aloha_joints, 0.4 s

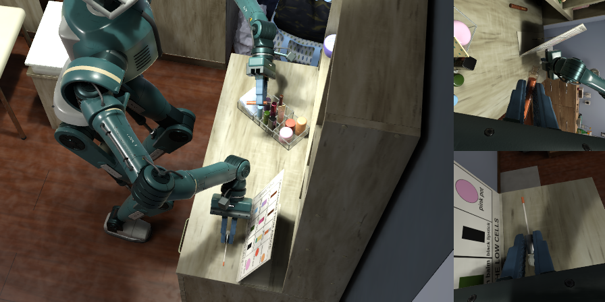R joints 90 50 -124 100 -123 93 145, 437 -420 34, 2 -69 -72, -100 -5 3, 12. L joints 58 37 -67 104 -85 41 35, 463 -32 168, 13 -88 -46, -32 -48 82, 12. Torso joints 336. Base. Camera 556 -1139 1722, -9 51 -86, 98 18 1
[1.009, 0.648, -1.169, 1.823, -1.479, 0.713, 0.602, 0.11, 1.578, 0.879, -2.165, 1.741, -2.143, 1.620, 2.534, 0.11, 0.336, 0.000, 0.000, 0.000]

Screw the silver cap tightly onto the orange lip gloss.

[0.998, 0.752, -1.059, 1.684, -1.184, 1.126, -0.273, 0.00, 1.774, 0.912, -2.155, 1.955, -2.029, 1.593, 1.977, 0.00, 0.337, 0.000, 0.000, 0.000]
